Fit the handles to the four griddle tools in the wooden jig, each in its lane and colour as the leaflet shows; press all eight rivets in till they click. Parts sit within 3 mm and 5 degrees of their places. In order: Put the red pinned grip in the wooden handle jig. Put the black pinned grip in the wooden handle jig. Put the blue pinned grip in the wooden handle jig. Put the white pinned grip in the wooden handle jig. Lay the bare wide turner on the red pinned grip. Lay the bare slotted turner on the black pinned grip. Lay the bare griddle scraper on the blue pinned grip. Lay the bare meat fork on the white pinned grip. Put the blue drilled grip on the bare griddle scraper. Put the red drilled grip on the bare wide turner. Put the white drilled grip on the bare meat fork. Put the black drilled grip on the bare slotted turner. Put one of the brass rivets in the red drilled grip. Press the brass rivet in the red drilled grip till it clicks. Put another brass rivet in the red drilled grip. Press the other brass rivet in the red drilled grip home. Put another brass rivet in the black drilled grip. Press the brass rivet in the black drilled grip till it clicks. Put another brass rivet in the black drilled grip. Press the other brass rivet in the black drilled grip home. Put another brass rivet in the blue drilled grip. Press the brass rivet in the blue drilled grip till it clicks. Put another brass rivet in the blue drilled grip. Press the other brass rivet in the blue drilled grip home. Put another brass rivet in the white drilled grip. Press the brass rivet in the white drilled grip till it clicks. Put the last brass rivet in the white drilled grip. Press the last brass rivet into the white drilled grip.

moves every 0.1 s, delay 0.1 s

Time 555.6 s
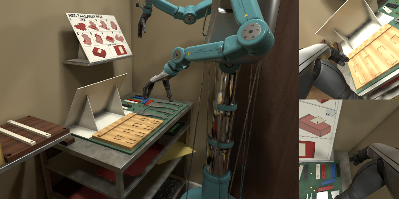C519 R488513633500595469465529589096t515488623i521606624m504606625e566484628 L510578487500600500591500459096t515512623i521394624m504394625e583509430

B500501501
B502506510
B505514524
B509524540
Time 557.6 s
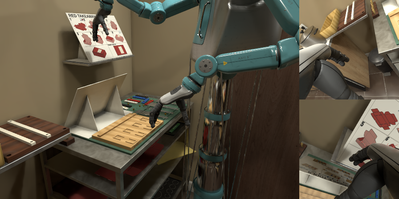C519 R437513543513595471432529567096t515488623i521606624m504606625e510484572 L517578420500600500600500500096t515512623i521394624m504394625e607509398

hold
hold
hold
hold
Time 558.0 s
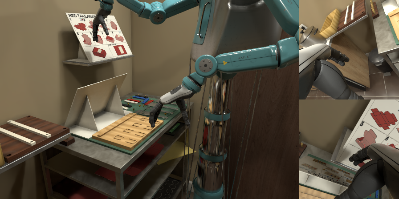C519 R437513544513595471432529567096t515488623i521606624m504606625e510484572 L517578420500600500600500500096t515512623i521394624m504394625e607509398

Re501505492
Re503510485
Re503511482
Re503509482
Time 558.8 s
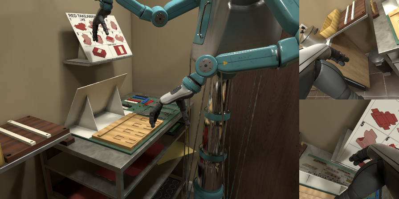C519 R437513544513595471432530567096t515488623i521606624m504606625e512489562 L517578420500600500600500500096t515512623i521394624m504394625e607509398

R508504511501495501500e506511515
R516507521501489503500e513519535
R522510529501484503500e519522545
R525511533501482503500e524522544
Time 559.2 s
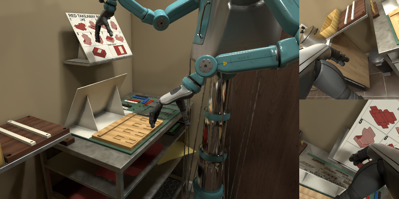C519 R441515549513596474424526559096t515488623i521606624m504606625e515493569 L517578420500600500600500500096t515512623i521394624m504394625e607509398

R526512535501481503500
R525511534501481504500
R525511534501482504500
R526512534501482503500
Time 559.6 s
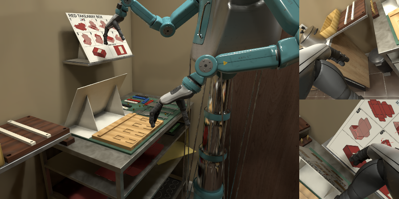C519 R451520563514597479411521539096t515488623i521606624m504606625e526502587 L517578420500600500600500500096t515512623i521394624m504394625e607509398

R526512535501482503500
R526512535501482503500
R526512534501482503500
R526512533502481504500
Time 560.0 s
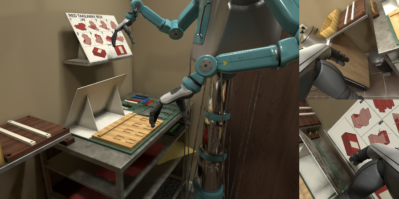C519 R463525580513598485402515511096t515488623i521606624m504606625e541506602 L517578420500600500600500500096t515512623i521394624m504394625e607509398

R526511534502481504500
R526511535501482503500
R526512535501482503500
R526512534501482503500
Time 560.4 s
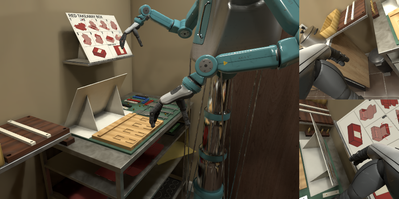C519 R474530595511599491402509483096t515488623i521606624m504606625e557505614 L517578420500600500600500500096t515512623i521394624m504394625e607509398

R526512534502482504500
R526512534502482504500
R526512534502481503500e523494508
R526512534502481503500
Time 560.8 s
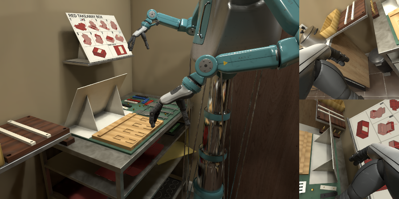C519 R485535610506600496409504458096t515488623i521606624m504606625e571501622 L517578420500600500600500500096t515512623i521394624m504394625e607509398

R526513534501482503500
R525512534501482503500
R522510529502484503500
R518508523502487503500
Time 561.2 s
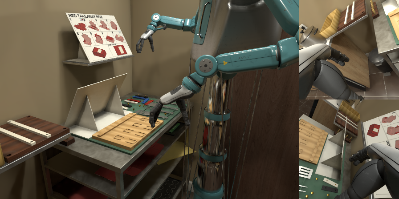C519 R496540624502600498424500435096t515488623i521606624m504606625e579499624 L517578420500600500600500500096t515512623i521394624m504394625e607509398

R510504513
R503501504
hold
hold
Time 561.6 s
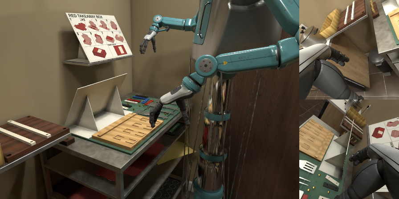C519 R500542629500600500430499429096t515488623i521606624m504606625e580498625 L517578420500600500600500500096t515512623i521394624m504394625e607509398

R500501500 L500501500
R500504500500499500500e499504500 L500504500e500504501
R500509500e498509500 L500508500e501510502
R500513500e499514500 L500512500e501514502
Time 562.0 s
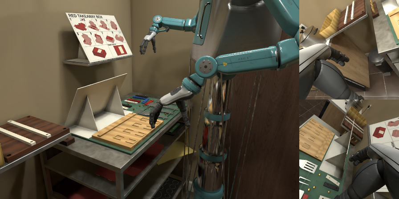C519 R500543629500600500430500429096t515488623i521606624m504606625e580498625 L517579420500600500600500500096t515512623i521394624m504394625e607510398

R500516500e499517500 L500516500e501517502
R500519500e499520499 L500520500e501520502
R500523500e499522499 L500523500e500522503
R500526500e499523499 L500525500e500523503
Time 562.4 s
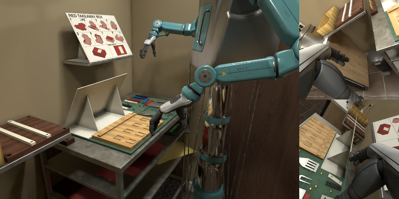C519 R500550629500600500430500428096t515488623i521606624m504606625e580505624 L517586420500600500600500500096t515512623i521394624m504394625e608517399

R500525500e499523499 L500524500e500523502
R500521500e500522500 L500522500e500522501
R500521500e500521500 L500522500e500522501
R500522500e500522500 L500522500e500522502
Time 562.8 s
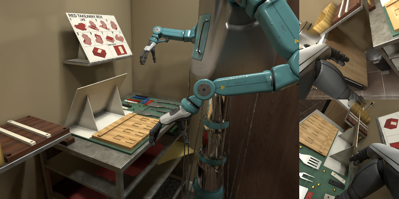C519 R500561629500600500430500428096t515488623i521606624m504606625e580515624 L517598420500600500600500500096t515512623i521394624m504394625e608527400

R500521500e500522500 L500520500e501521501
R500520500e500521500 L500520500e501521500
R500521500e500521500 L500522500e500521501
R500521500e499521500 L500521500e500521501
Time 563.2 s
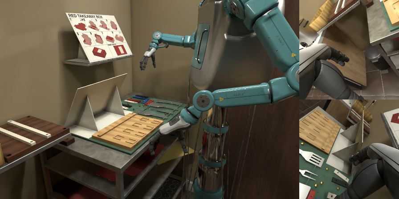C519 R500571629500600500430500428096t515488623i521606624m504606625e580524624 L517607420500600500600500500096t515512623i521394624m504394625e608536401

R500520500e499521500 L500519500e501520501
R500521500e499521500 L500521500e500521501
R500521500e500521500 L500521500e500521501
R500520500e500521500 L500520500e500521500
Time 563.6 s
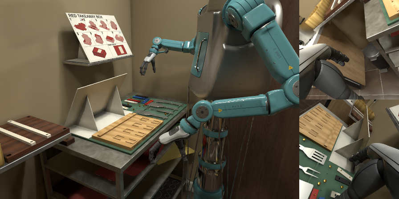C519 R500580629500600500430500428096t515488623i521606624m504606625e580533624 L517616420500600500600500500096t515512623i521394624m504394625e608545401

R500520500e500521500 L501521500e500521501
R500520500e499521500 L501521500e500521501
R500521500e499521500 L500521500e500521501
R500522500e499521500 L500521500e500521501
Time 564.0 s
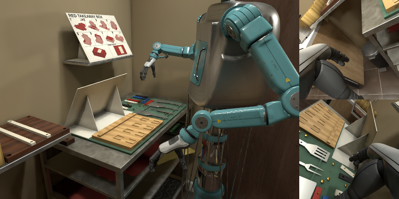C519 R500588629500600500430500428096t515488623i521606624m504606625e580543624 L517625420500600500600500500096t515512623i521394624m504394625e608554402

R500522500e500522500 L500521500e500521501
R500521500e500522500 L500521500e500521501
R500522500e499522500 L500522500e500521501
R500521500500500499500e499521500 L500521500e500521501
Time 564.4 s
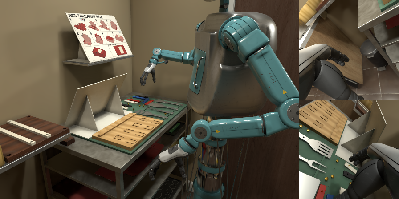C519 R500597629500600500430500428096t515488623i521606624m504606625e580552623 L517633420500600500600500500096t515512623i521394624m504394625e608563402

R500521500e500522500 L500521500e500521501
R500521500e500522500 L500521500e500521501
R500522500e501522499 L500522500e500521501
R500521500e500522499 L500521500e500521501
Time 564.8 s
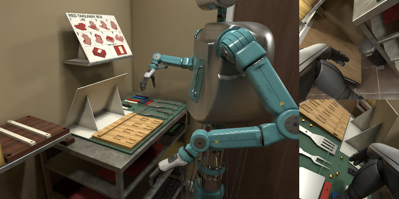C519 R500607629501600500430500428096t515488623i521606624m504606625e579561623 L517643420500600500600500500096t515512623i521394624m504394625e608572402

R500518500e501522500 L500518500e500520501
R500515500e501520501 L500514500e501518500
R500510500e501514500 L500511500e500513500
R500506500e501508500 L499507500e500507501
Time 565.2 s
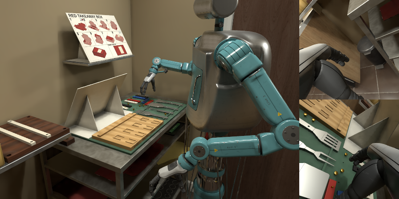C519 R500615629501600500430500428096t515488623i521606624m504606625e579571623 L517651420500600500600500500096t515512623i521394624m504394625e609581403

hold
L500501500
hold
hold
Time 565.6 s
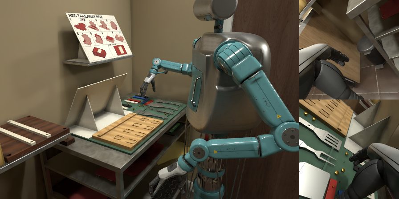C519 R500615629501600500430500428096t515488623i521606624m504606625e579572624 L517652420500600500600500500096t515512623i521394624m504394625e609583403

hold
Ri499500500m500490500
Ri497500500m500466493
Ri495500500m501445471
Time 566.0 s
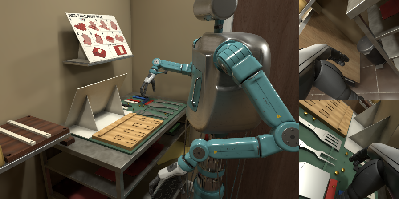C519 R500615629501600500430500428096t515488623i521606624m504604625e579572624 L517652420500600500600500500096t515512623i521394624m504394625e609583403

Ri495500500m502450457
Rm502472461
hold
Rm500498492
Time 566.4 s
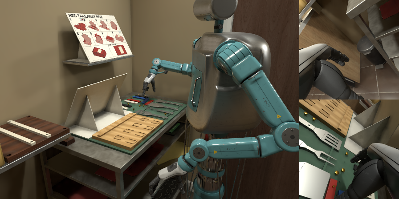C519 R500615629501600500430500428072t515488623i515605624m506544582e579572624 L517652420500600500600500500096t515512623i521394624m504394625e609583403

Rm500500494
Rm500500496
R500500501500500501500t500502501i500494502
R501504507499496502500t500507502i500487502
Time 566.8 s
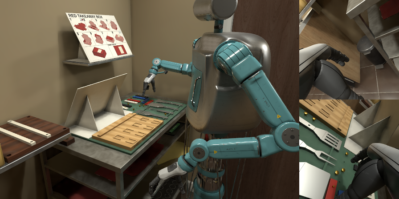C519 R500615629500600500430500428072t515488623i515605624m506544575e579572624 L517652420500600500600500500096t515512623i521394624m504394625e609583403

R503509516498490502500t500512501i500484498
R504514522497485502500t500512501i500488496
R504517523497484502500t500510500i500491489
R504521522498487502500i500489484
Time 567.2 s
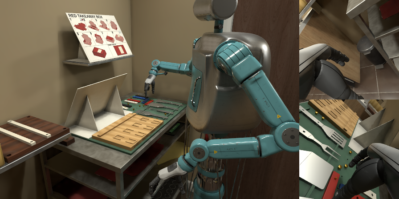C519 R501620636498600496443495418050t515500626i515587622m506544575e575571625 L517652420500600500600500500096t515512623i521394624m504394625e609583403

R504526522499491502500t500502497i501489487
R504527518499495501500t500505493i501490493
R502524513500497500500t500510486i501490498
R501515507501498500500t501511484i502489500
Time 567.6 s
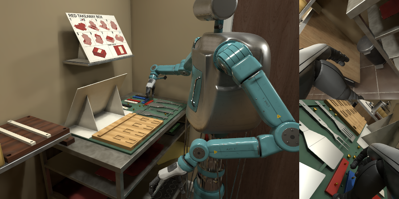C519 R502629644496600493453492412039t515505623i516575608m506544575e563569625 L517652420500600500600500500096t515512623i521394624m504394625e609583403

Rt501510488i501495500
Rt501509494i501495500
Rt501509498
Rt501511499
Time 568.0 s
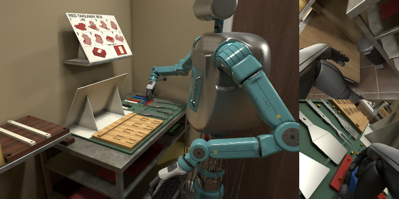C519 R502633645496600493454492411019t516520607i518565608m506544575e560569624 L517652420500600500600500500096t515512623i521394624m504394625e609583403

Rt501506499i500498499
Rt500505497i501491496m500500498
Rt500499500i499500500m501500500
Rt500502501m500500501
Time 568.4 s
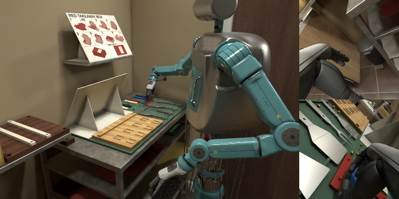C519 R502633645496600494454492411008t517529605i518560606m506544573e560569624 L517652420500600500600500500096t515512623i521394624m504394625e609583403

Rt501506499i501497499m500500499
Rt501502501i500502501m499500500
hold
Rt500498501m500500501
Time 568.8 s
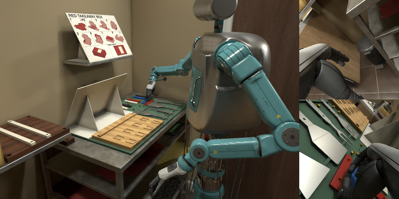C519 R502633645496600494454492411005t518532606i519561607m506543573e560569624 L517652420500600500600500500096t515512623i521394624m504394625e609583403

R501504499
R502511498499500500500
R502515498
R501512499
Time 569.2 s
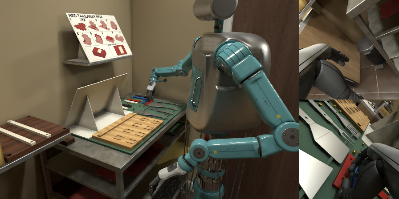C519 R503636645496600493454491412008t518530607i518564608m506543574e559570624 L517652420500600500600500500096t515512623i521394624m504394625e609583403

R501508500
hold
R500502500500500499500
hold
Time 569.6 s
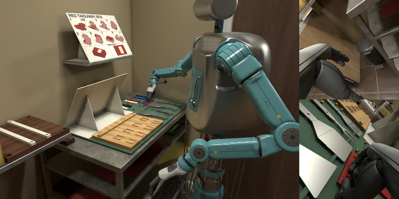C519 R503638645496600493454492411008t518531606i518564608m506543574e557570623 L517652420500600500600500500096t515512623i521394624m504394625e609583403

Rt499504501i500495500
hold
Rt500504501i501495500
Ri500495500
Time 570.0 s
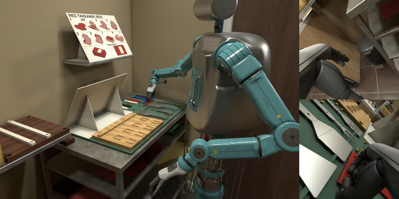C519 R503638645496600493454492411002t517534606i518560608m506543574e557570623 L517652420500600500600500500096t515512623i521394624m504394625e609583403

Ri500495500
Rt500501500i500495499
Rt500502500i501495499
Rt500503500i500500499
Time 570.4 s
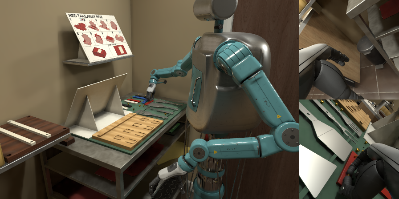C519 R503638645496600493454492411000t518536606i519555608m506543574e557570623 L517652420500600500600500500096t515512623i521394624m504394625e609583403

hold
Rt500499500i500498499
R500501499t500502499i501494498m500500498
Rt501504497i502491496m500500497
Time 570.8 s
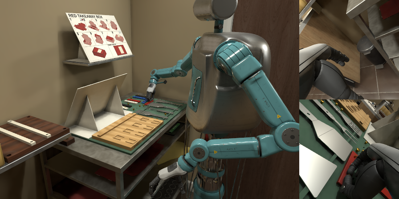C519 R503638645496600493454492411000t518538606i519555608m506543574e557570623 L517652420500600500600500500096t515512623i521394624m504394625e609583403

Rt501506497m500500497
Rt501507497i501493496m500500497
Rm500500497
Rm500500497
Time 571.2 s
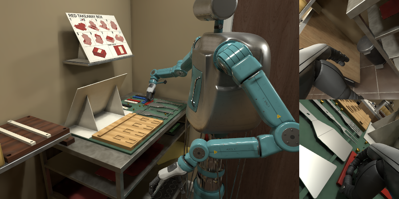C519 R503639645497600493454492411000t518537605i519553607m506543570e557570623 L517652420500600500600500500096t515512623i521394624m504394625e609583403

Rm500500497
hold
Rm500500497e502494505
Re503489508
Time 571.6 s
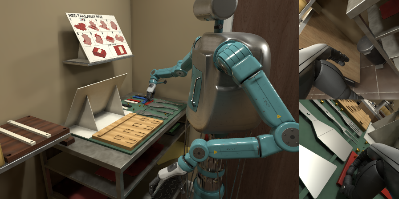C519 R503639645497600493454492411000t517538605i519553607m506544567e557570623 L517652420500600500600500500096t515512623i521394624m504394625e609583403

Rm500500497e502489507
Re501490506
Re500490506
Rm500501499e500491506
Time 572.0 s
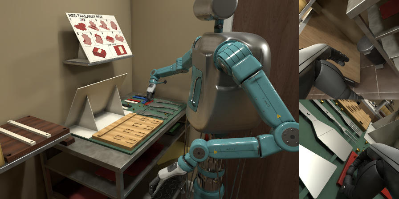C519 R503639645497600493454492412000t517538605i519553607m506544564e558566626 L517652420500600500600500500096t515512623i521394624m504394625e609583403

Re499491505
Re498491504
Re497491504
Re497492504
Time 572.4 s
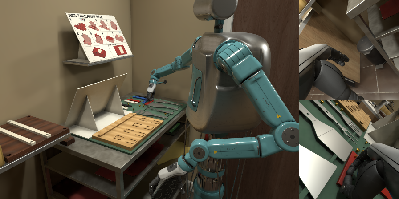C519 R503639645497600493454492412000t517538606i519553607m506544563e557562628 L517652420500600500600500500096t515512623i521394624m504394625e609583403

Re497492503
Re496492503
hold
Re495493502
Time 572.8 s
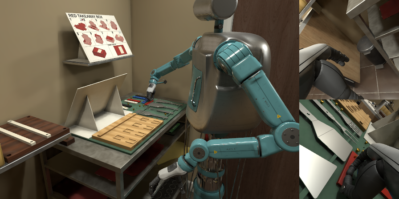C519 R503639645497600493454492412000t517538606i519553607m506545563e556558630 L517652420500600500600500500096t515512623i521394624m504394625e609583403

hold
Re495493501
hold
Re494494501
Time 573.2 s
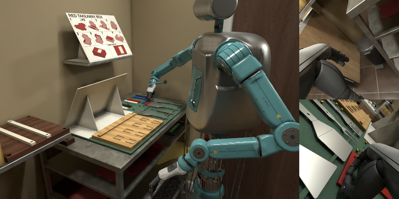C519 R503638645497600493454492412000t517538606i519553607m506545563e555555630 L517652420500600500600500500096t515512623i521394624m504394625e609583403

hold
Re493494501
R500498500
R500493500
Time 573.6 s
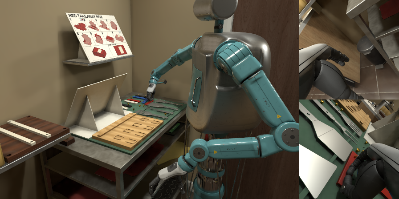C519 R503638645497600493454492411000t517538606i519553608m506545563e552552631 L517652420500600500600500500096t515512623i521394624m504394625e609583403

R500484496
R498474492
R496467483500502500500
R495465472500505500500
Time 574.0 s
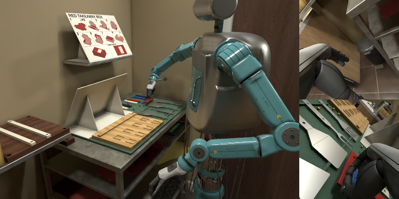C519 R503632643497600493454492411000t517538606i519553608m506545563e556545634 L517652420500600500600500500096t515512623i521394624m504394625e609583403

R493474460500509500500
R492488451500514500500
R491497446499516499500
R491499444499517499500
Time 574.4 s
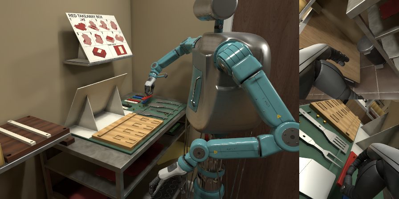C519 R500622625496600495440494420000t517538606i519553608m506545563e568533638 L517652420500600500600500500096t515512623i521394624m504394625e609583403

R491500450499515500500
R493499460500513500500
R494500466500511499500
R494500468499510500500
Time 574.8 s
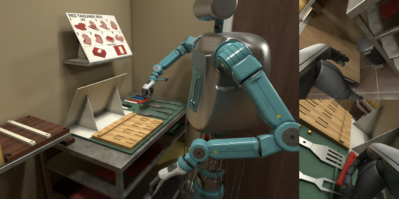C519 R497622605496600496424495435000t518538606i519553608m506545563e570531638 L517652420500600500600500500096t515512623i521394624m504394625e609583403

R495500471499509500500
R496499473500508500500
R495499474500508500500
R495500474500509500500
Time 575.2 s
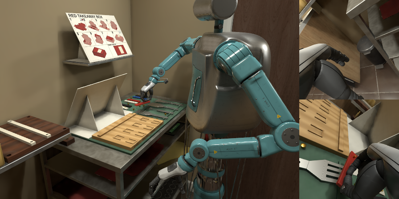C519 R495622594496600496418494443000t517538606i519553608m506545563e568534638 L517652420500600500600500500096t515512623i521394624m504394625e609583403

R494501467500511499500
R492500458500513499500
R490500452500516500500
R490500449500517500500e474542484
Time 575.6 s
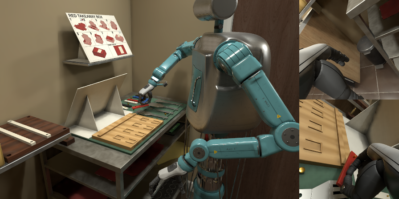C519 R492622579497600496410496457000t518538606i519553608m506545563e562540636 L517652420500600500600500500096t515512623i521394624m504394625e609583403

R489499446500518500500e468549475
R490499445500518499500
R490499445501517500500
R490500446501517499500
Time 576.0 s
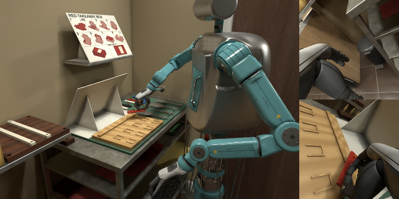C519 R488622556497600497402496481000t518538606i519553608m506545563e548560626 L517652420500600500600500500096t515512623i521394624m504394625e609583403

R490501446501518499500e463540443
R490500446501517499500
R491500445501517500500
R491500445501517500500
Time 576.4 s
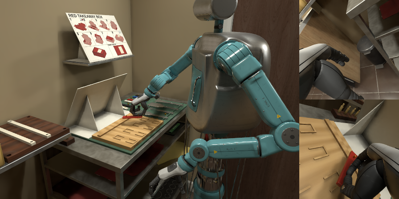C519 R483622530498600499401498510000t518538606i519553608m506545563e533577602 L517652420500600500600500500096t515512623i521394624m504394625e609583403

R491500444501517499500e479513428
R490500444500517499500e482505428
R491502445500516499500
R491506447500515500500
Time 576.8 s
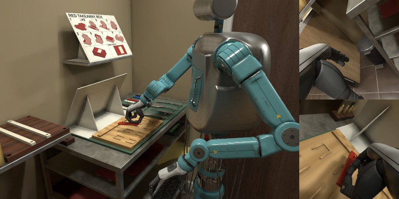C519 R479622506499600500407499536000t518538606i519553608m506545563e524584571 L517652420500600500600500500096t515512623i521394624m504394625e609583403

R493511454500512500500
R495515466500507500500e500492458
R496513480500503501500e498492477
R498506492499501501500
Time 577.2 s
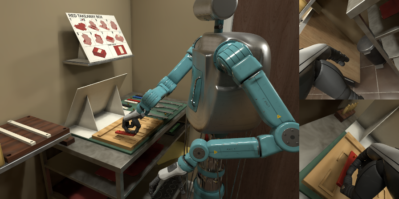C519 R477626490500600501413500549000t518538606i519553608m506545563e524582546 L517652420500600500600500500096t515512623i521394624m504394625e609583403

hold
hold
hold
R500504498504501503500e497495493
